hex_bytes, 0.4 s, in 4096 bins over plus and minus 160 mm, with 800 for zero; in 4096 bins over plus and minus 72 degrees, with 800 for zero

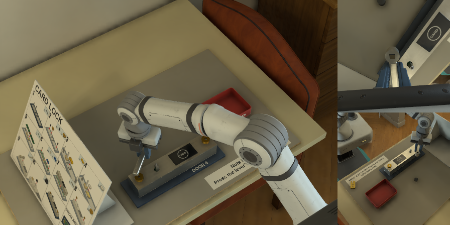R -116 1357 911, 4 100 4, 95 -3 -30, 15. Camera 2261, -3 79 62, 100 3 0

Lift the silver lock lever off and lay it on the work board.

8A15D1B3E7CE82EB85FFF
